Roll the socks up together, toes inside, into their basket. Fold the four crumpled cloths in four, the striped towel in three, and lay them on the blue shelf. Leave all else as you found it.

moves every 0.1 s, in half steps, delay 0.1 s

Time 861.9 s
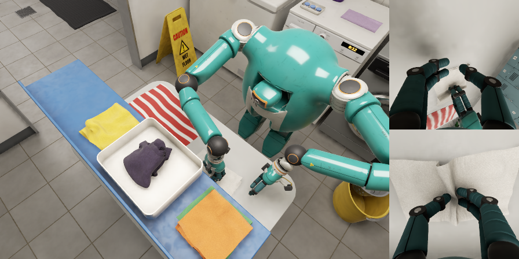C556 R525742357500600500574500433009t500486646i512512647m488513647e497681425 L565731334458588479443457430018t500518646i512483646m488483646e652652315

Rt500506500i500494500m500494500
Rt500505500i500494500m500494500
Rt500506500i500494500m500494500
R498506502500500500500t500501499i500493499m500493499
Ri500497499m500493499
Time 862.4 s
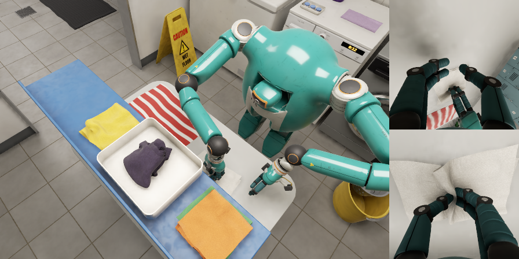C556 R525742357500600500574500433000t500491647i512507648m488508648e497681425 L565731334458588479443457430018t500518646i512483646m488483646e652652315

Rt500509496i500492496m500493497
Rt500522489i500484491m500485492
Rt500532481i500476486m500477486
Rt500534478i500474484m500475485
Ri500474485
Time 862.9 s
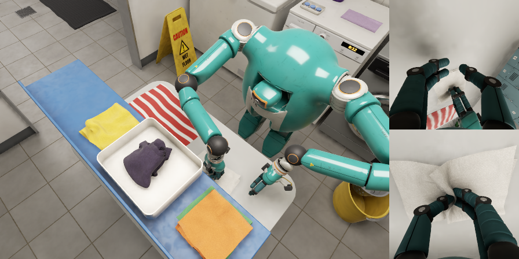C556 R525742357500600500574500433000t500492646i512504647m488505647e496681426 L565731334458588479443457430018t500518646i512483646m488483646e652652315

hold
hold
R500506500
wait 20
R500496500
R500484500
R502472500
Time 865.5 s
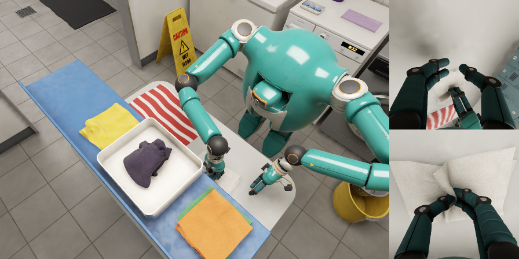C556 R525741357500600500574500433000t500493645i512504647m488505647e496681425 L565731334458588479443457430018t500518646i512483646m488483646e652652315

R502466500
R500464502
R500460502
R500456500
R500452500
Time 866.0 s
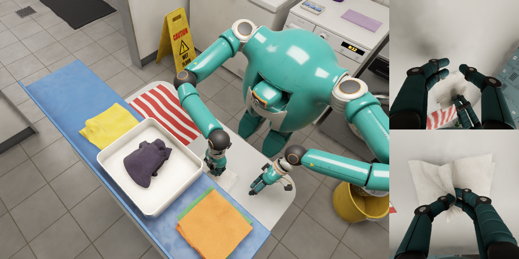C556 R525731357500600500574500433000t500493645i512504647m488505647e495676425 L565730334458588479443457430018t500518646i512483646m488483646e652652315

R500450500
R500448500
R500450502500498500500
R498450502
R498454500
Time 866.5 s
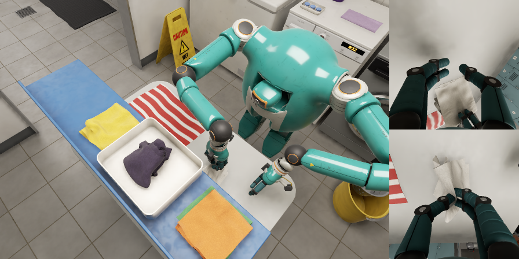C556 R525718357500600500575500433000t500493645i512504647m488505647e494670424 L565731334458588479443457430018t500518646i512483646m488483646e652652315

R498458500
R498462502
R498466502e498476500
R498470500e498472500
R498476500e498472502
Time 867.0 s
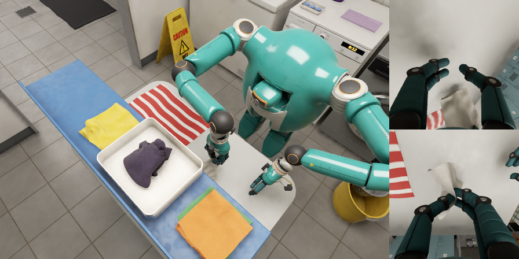C556 R524707358500600500575500433000t500493645i512504647m488505647e494663424 L565730334458588479443457430018t500518646i512483646m488483646e652652315

R498486500
hold
hold
hold
hold
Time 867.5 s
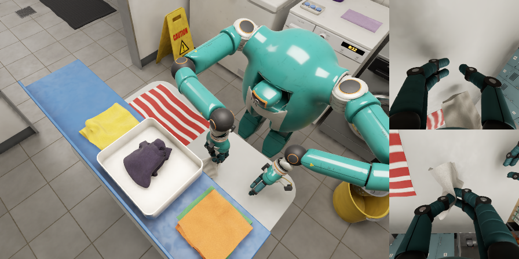C556 R524704358500600500575500433000t500493645i512504647m488505647e494660424 L565731334458588479443457430018t500518646i512483646m488483646e652652315

hold
hold
hold
hold
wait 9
R496488504500496500500
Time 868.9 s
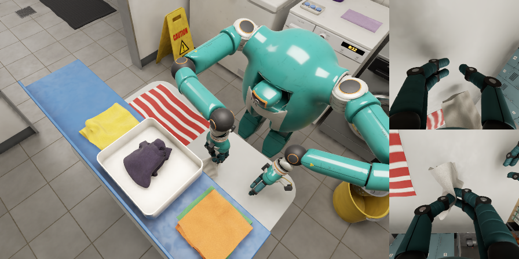C556 R524704358500600500575500433000t500493645i512504647m488505647e494660424 L565731334458588479443457430018t500518646i512483646m488483646e652652315

R491476509500492502500e491474509
R487470511500490502500e489460513
R487472513500488502500e491466513
R487470513502488502500
R487472513502488502500
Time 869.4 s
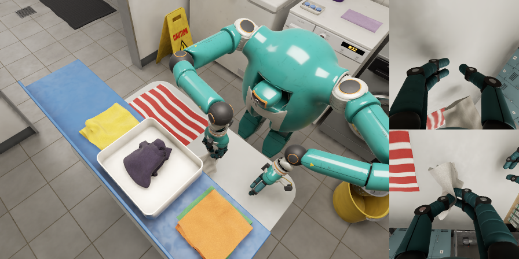C556 R522699360499600500579501439000t500493645i512504647m488505647e492653426 L565730334458588479443457430018t500518646i512483646m488483646e652652315

R487470511500488500500e493472511
R487468511500488502500e494460515
R485466512502488502500e495464513
R485468512502488502500e495476511
R483468514500488502500e496472515
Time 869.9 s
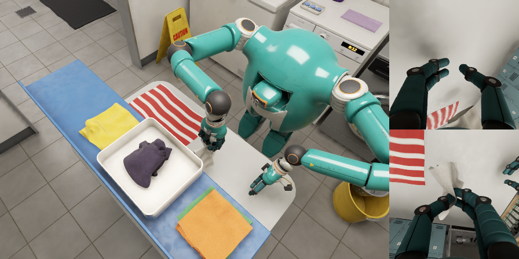C556 R518690363497600501586503448000t500493645i512504647m488505647e490645430 L565731334458588479443457430018t500518646i512483646m488483646e652652315

R485464514500486502500e496462519
R485462514500486502500e498464516
R485468514502486502500e497476512
R483460514502486502500e500468516
R482462516502486502500e500462520
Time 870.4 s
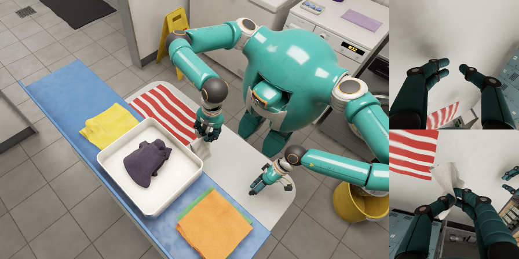C556 R514681367495600501591505460000t500493645i512504647m488505647e489637434 L565731334458588479443457430018t500518646i512483646m488483646e652652315

R482460516500484504500e500464520
R482460516500484504500e500466520
R482456516502484502500e503462524
R480456516502482504500e504466520
R480454516501480506500t500531479e505464524
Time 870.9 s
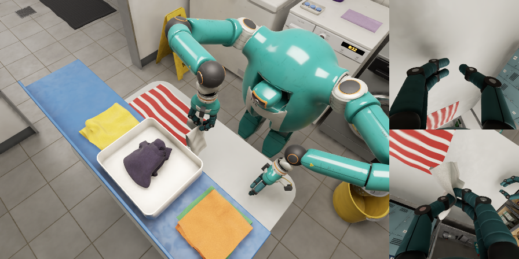C556 R509670372493600502596507473000t500493645i512504647m488505647e490628439 L565731334458588479443457430018t500518646i512483646m488483646e652652315

R480456518499478508500e505462526
R478450519497478510500e505460532
R478450519497476512500e509456531
R476450519499476512500e507464531
R474448519499474512500e505472528
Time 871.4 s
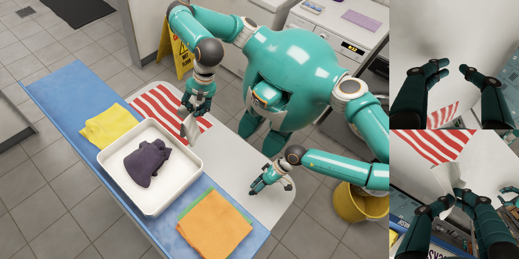C556 R503657376485599499599515493000t500493645i512504647m488505647e491617446 L565730334458588479443457430018t500518646i512483646m488483646e652652315

R474446519497474512500e506466534
R472446519497474512500e510466537
R472444517498474514500
R472446517498474514500
R471446515498472514500
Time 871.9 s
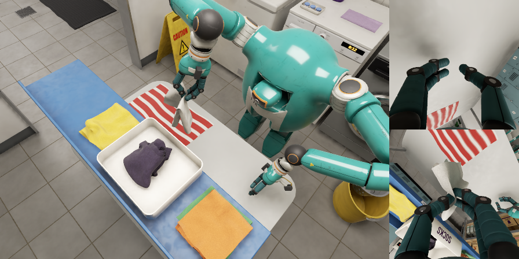C556 R495643382475596492595526517000t500493645i512504647m488505647e493609455 L565731334458588479443457430018t500518646i512483646m488483646e652652315

R470448515498472514500e505480532
R471450513497472512500e509476531
R471450513497472512500e505484532
R471454509496474515500e501492526
R473456507494478517500e501492524
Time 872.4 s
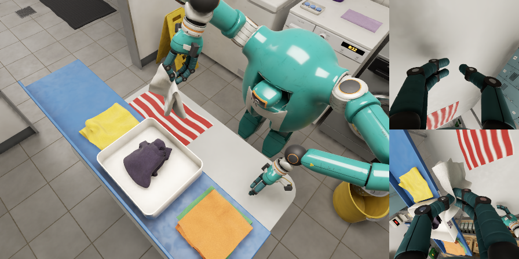C556 R488629385467593482584538540000t500494645i512504647m488505647e495604462 L565731334458589479443457430018t500518646i512483646m488483646e652652315

R483474506497486510500
hold
hold
hold
hold
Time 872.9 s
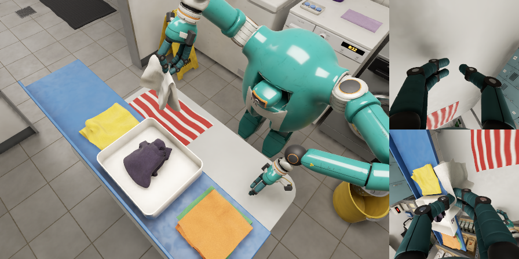C556 R483623386462590476576545547000t500494645i512504647m488505647e495603466 L565731334458588479443457430018t500518646i512483646m488483646e652652315

hold
R484480498493492509500
R465462496486486518500
R453454493482484520500
R450458485482482520500
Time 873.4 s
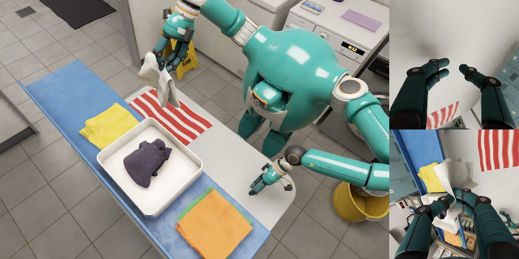C556 R480619386458586470570552549000t500494645i512504647m488505647e494604468 L565731334458588479443457430018t500518646i512483646m488483646e652652315

R449464479484482520500
R449470475484484520500
R453478471484486520500
R458484468482488520500
R462492466484492518500e493510507
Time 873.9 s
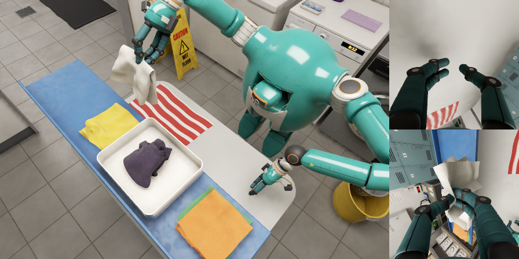C556 R466609380450571451552570549000t500494645i512504647m488505647e491606471 L565731334458588479443457430018t500518646i512483646m488483646e652652315

R464498464486496516500
R464500462485500514500
R463498460483500514500
R463500458485500514500
R463500460485500514500
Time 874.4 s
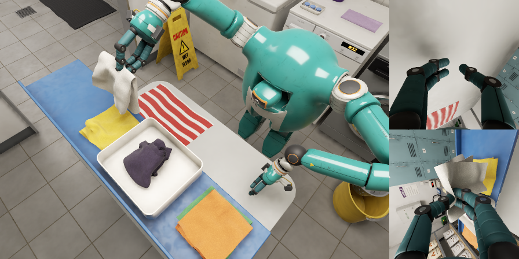C556 R456608369442556440539583540000t500494645i512504647m488505647e489610470 L565730334458588479443457430018t500518646i512483646m488483646e652652315

R461502460485500514500
R461502460487500511500
R464502462487500511500
R466500464487500511500
R468502465487500511500e498508482
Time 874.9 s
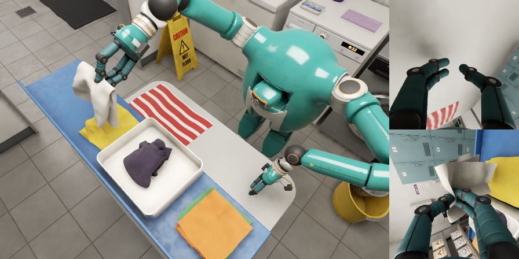C556 R445608358437541434529591529000t500494645i512504647m488505647e487614465 L565731334458588479443457430018t500518646i512483646m488483646e652652315

R468502465487500511500
R468500467489500511500
R470504469491500509500
R471502471491500509500
R473502471491500509500
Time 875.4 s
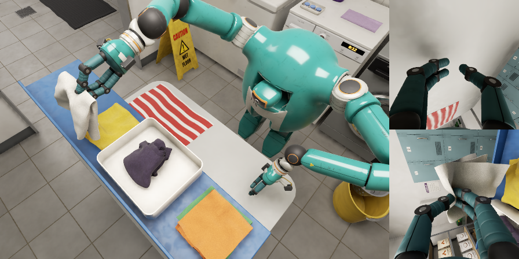C556 R436608349434528431520596520000t500494645i512504647m488505647e487617459 L565731334458588479443457430018t500518646i512483646m488483646e652652315

R473502473493500507500
R475504473493500507500
R475504475493500507500
R477508474493500507500
R477506474493500507500
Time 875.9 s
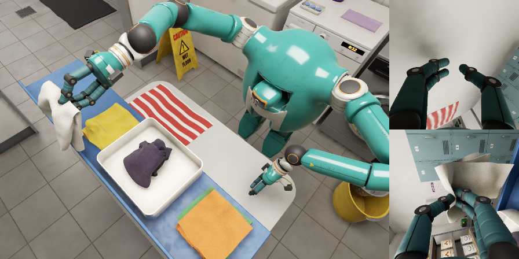C556 R429609342432519429513598513000t500494645i512504647m488505647e487621452 L565731334458588479443457430018t500518646i512483646m488483646e652652315

R477506474494500505500
R477506476494502505500
R477506476493502507500
R477506476493500507500
R480508480494500505500
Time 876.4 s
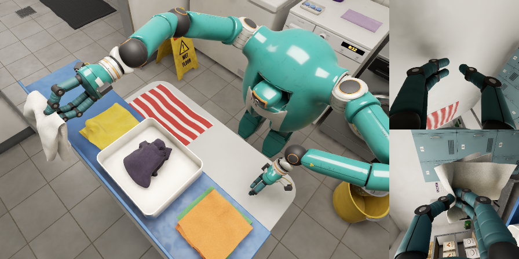C556 R423610335431511429508599507000t500494645i512504647m488505647e488625444 L565731334458588479443457430018t500518646i512483646m488483646e652652315

R487504487
R496500496498500502500
hold
hold
hold
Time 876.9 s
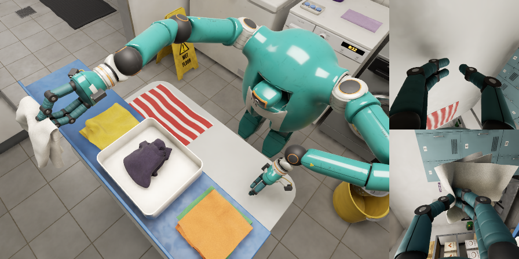C556 R420611332431507428505600505000t500494645i512504647m488505647e489627440 L565731334458588479443457430018t500518646i512483646m488483646e652652315

hold
hold
hold
hold
hold
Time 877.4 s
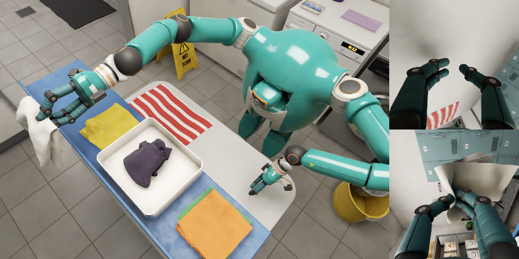C556 R420611332431507428505600505000t500494645i512504647m488505647e489627440 L565731334458588479443457430018t500518646i512483646m488483646e652652315

hold
hold
hold
hold
hold
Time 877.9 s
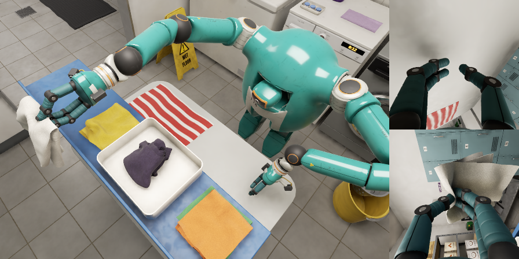C556 R420611332431507428505600505000t500494645i512504647m488505647e489627440 L565731334458588479443457430018t500518646i512483646m488483646e652652315

hold
R498508496502500500500
R495516492502500498500
R495522492502500498500
R495520494504500498500
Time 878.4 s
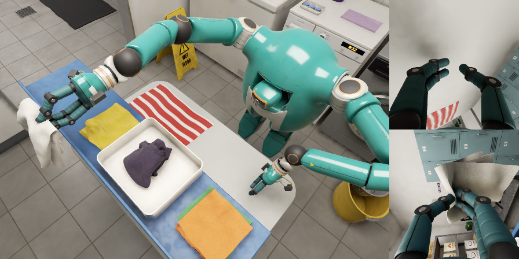C556 R419612332431508428506600506000t500494645i512504647m488505647e490628439 L565731334458588479443457430018t500518646i512483646m488483646e652652315

R496520496504500498500
R496522498504500498500
R498524498504500498500
R500522498504500496500
R502524500504500496500
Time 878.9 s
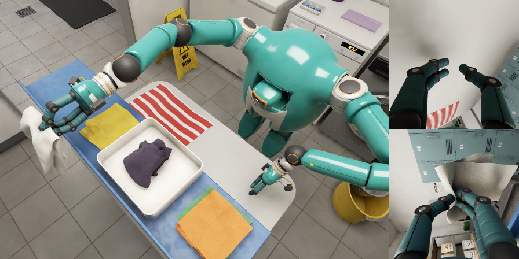C556 R418618331431512429508599509000t500494645i512504647m488505647e490630438 L565731334458588479443457430018t500518646i512483646m488483646e652652315

R502526502506500495500
R505528506507500493500
R509528509509500491500
R512526515509500491500
R516520518511500491500
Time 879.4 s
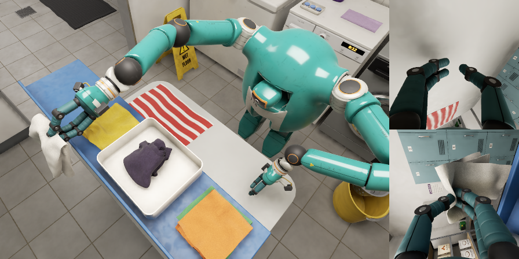C556 R420626332432520430514598514000t500494645i512504647m488505647e488631439 L565731334458588479443457430018t500518646i512483646m488483646e652652315

R520512520511500491500
R522502522511498491500e496478521
R525500525511498489500
R527498529513500489500
R527500529513500489500
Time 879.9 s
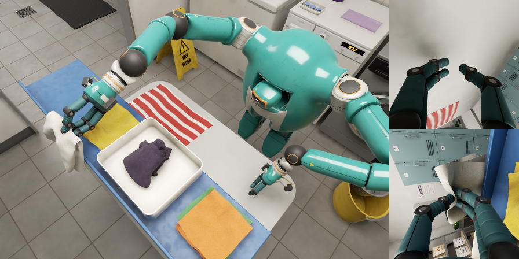C556 R425629337435533432523594523000t500494645i512504647m488505647e486627446 L565731334458588479443457430018t500518646i512483646m488483646e652652315

R529500529511500489500
R527500529511500491500
R527502529509500491500
R527502527509500491500
R525504527509500491500
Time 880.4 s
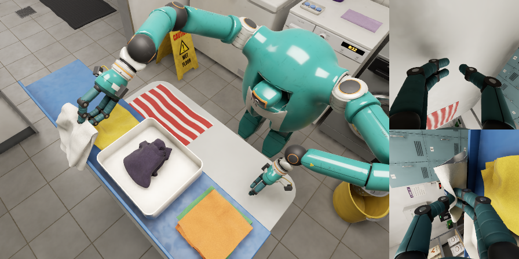C556 R433630346438546436532589533000t500494645i512504647m488505647e485623453 L565731334458588479443457430018t500518646i512483646m488483646e652652315

R525506525509498493500
R523508526507500493500
R523510524507500493500
R522510522507500493500e500492518
R520512520507500493500e502488518
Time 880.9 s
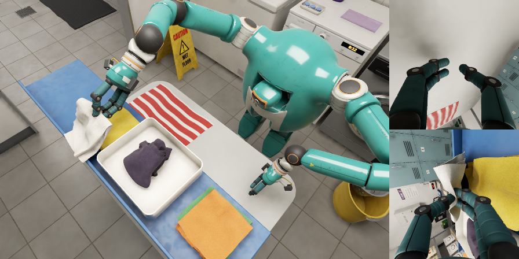C556 R440632353442554440538584539000t500494645i512504647m488505647e485621458 L565731334458588479443457430018t500518646i512483646m488483646e652652315

R518514520506500495500e498494518
R514520519506500495500 Le496498500
R514512517504500496500
R514514515504500496500
R511524513506500495500
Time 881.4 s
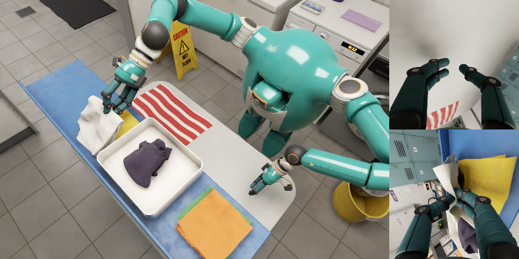C556 R445635358444559442542580542000t500494645i512504647m488505647e484620463 L565730334458588479443456430018t500518646i512483646m488483646e652651315

R511516511
R513514511504498498500
R511514511
R509514511502500498500
R507514511502500498500
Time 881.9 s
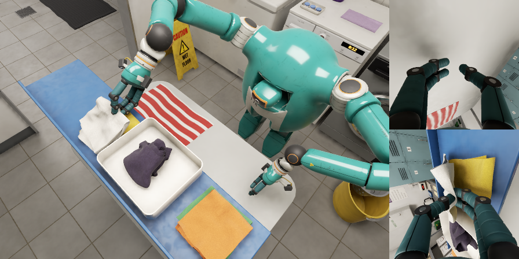C556 R448640361446563444543578545000t500494645i512504647m488505647e483621466 L565731334458588479443457430018t500518646i512483646m488483646e652651315

R507514509504500498500
R505508506
hold
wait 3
R502498500t500525484i500480488m500481489
R502496500t500508494i500496495m500496495
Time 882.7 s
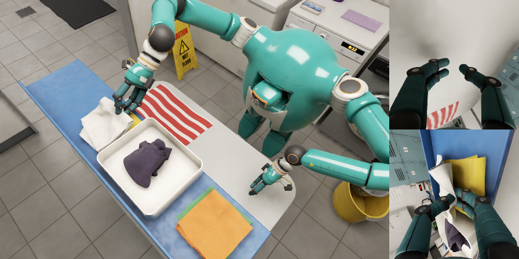C556 R449643363447565445545576547000t500494645i512504647m488505647e483621467 L565731334458588479443457430018t500518646i512483646m488483646e652651315

R502494500t500490500i500511499m500510499
R500494500t500485501i500515500m500514500
R500494500t500483502i500515500m500515501
Rt500491501i500509500m500509501
R502496500t500498500i500503500m500503500
